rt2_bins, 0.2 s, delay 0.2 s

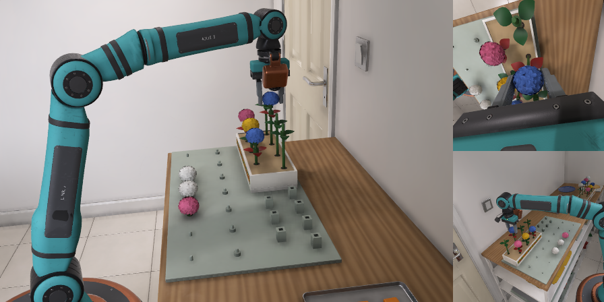R 725 244 206, 0 0 -100, 100 7 0, 52. Camera 572 -1054 595, 1 92 -39, 100 -3 -7

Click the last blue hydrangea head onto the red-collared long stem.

0 128 128 128 128 128 128 150
